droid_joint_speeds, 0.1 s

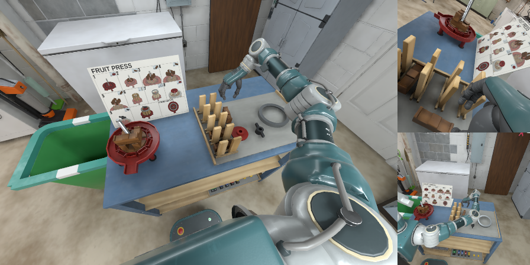R joints 72 50 -62 50 111 -94 -77, 583 -346 137, -13 3 -99, 19 98 1, 38, tips 15 20 124, 24 74 125, 6 73 126, -10 40 66, -22 39 59. Torso joints 710. Base. Head -18 55. Camera 123 -28 590, 54 -18 -82, -32 -95 0

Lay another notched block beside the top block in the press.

[-0.25, -0.12, 0.04, -0.22, -0.05, 0.17, -0.26, 0.60, 0.000, 0.000, 0.000, 0.000, 0.000, 0.000, 0.000, 0.000, 0.000, 0.000, 0.000, 0.000, 0.000, 0.000, 0.000, 0.000, 0.000, 0.000, 0.00, 0.00, 0.00]
